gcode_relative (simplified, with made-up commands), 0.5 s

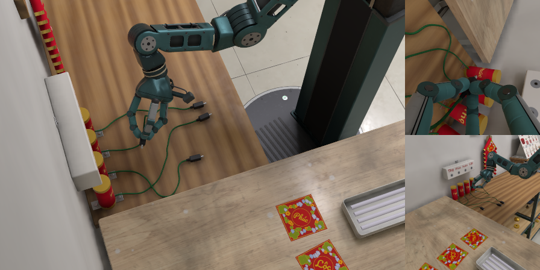R 618 12 137, 62 53 -57, 74 -16 66, 4, tips 0 -14 151, 3 2 149, -12 7 151. Base. Camera 886 696 1479, -26 -40 -88, -84 54 0

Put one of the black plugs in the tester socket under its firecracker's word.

G91 G1 X27.7 Y-29.2 Z46.8 A5.4 B4.0 C-31.8 S12.8
M100 (thumb) -1.0 1.6 -1.6
M100 (index) 1.8 0.9 2.1
M100 (middle) 1.1 -1.5 -2.0
